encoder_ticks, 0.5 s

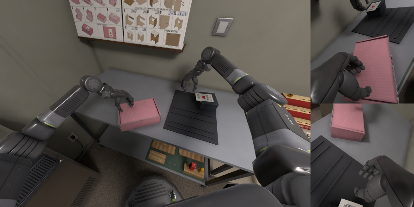R joints 80 43 -64 55 93 -90 -51, 560 -350 951, -21 -18 -96, 43 87 -26, 31, tips 15 24 125, 21 70 125, 4 70 125, -12 71 122, -28 72 109. L joints 65 30 -58 85 83 -72 -12, 515 62 921, -18 -8 -98, -49 87 2, 45, tips 15 -17 124, 21 -77 125, 4 -77 125, -13 -78 121, -28 -80 109. Torso joints 291. Base. Head -12 44. Camera 94 -18 1381, 67 -15 -73, -21 -98 1
2957,2543,1322,2675,3112,1022,1468,31,15,24,125,21,70,125,4,70,125,-12,71,122,-28,72,109,2789,2388,1394,3015,2992,1230,1909,45,15,-17,124,21,-77,125,4,-77,125,-13,-78,121,-28,-80,109,291,0,0,2048,1912,2554

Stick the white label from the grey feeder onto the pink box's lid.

2988,2579,1252,2684,3041,1009,1342,31,15,24,125,21,70,125,4,70,125,-12,71,122,-28,72,109,2826,2373,1390,2905,3064,1136,1678,45,15,-16,124,21,-77,125,4,-77,125,-13,-78,121,-28,-80,109,291,0,0,2048,1912,2554
